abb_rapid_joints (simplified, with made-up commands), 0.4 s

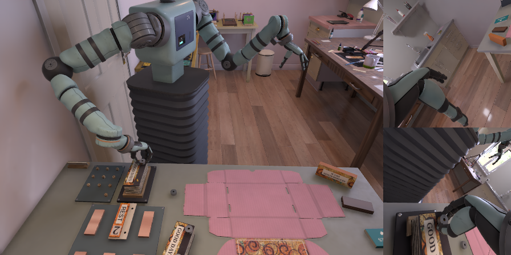R joints -58 52 15 110 120 -64 -80, 69 -433 900, 1 0 -100, 49 87 0, 17, tips 13 24 104, 20 54 105, 5 53 105. L joints 37 -1 6 104 41 -128 49, 524 183 1116, 0 0 -100, -100 0 0, 81, tips 13 10 103, 18 -89 104, 3 -90 105. Torso joints 402. Base. Camera 527 -976 1519, -34 75 -57, 92 40 -3
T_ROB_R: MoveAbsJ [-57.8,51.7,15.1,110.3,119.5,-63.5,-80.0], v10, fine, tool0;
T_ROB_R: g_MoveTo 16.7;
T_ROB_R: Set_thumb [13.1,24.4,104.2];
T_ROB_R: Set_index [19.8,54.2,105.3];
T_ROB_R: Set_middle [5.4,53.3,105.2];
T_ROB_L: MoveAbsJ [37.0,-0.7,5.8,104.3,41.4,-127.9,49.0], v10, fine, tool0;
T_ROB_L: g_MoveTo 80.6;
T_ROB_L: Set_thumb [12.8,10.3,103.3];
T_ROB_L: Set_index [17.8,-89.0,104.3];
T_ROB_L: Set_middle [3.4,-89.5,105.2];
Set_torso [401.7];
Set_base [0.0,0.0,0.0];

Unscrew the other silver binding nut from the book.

T_ROB_R: MoveAbsJ [-45.3,65.1,4.1,107.9,123.6,-87.3,-96.7], v150, fine, tool0;
T_ROB_R: g_MoveTo 0.7;
T_ROB_R: Set_thumb [14.2,36.6,100.2];
T_ROB_R: Set_index [19.0,48.1,103.3];
T_ROB_R: Set_middle [5.5,47.2,103.2];
T_ROB_L: MoveAbsJ [37.0,-0.7,5.9,104.3,41.5,-127.9,49.0], v10, fine, tool0;
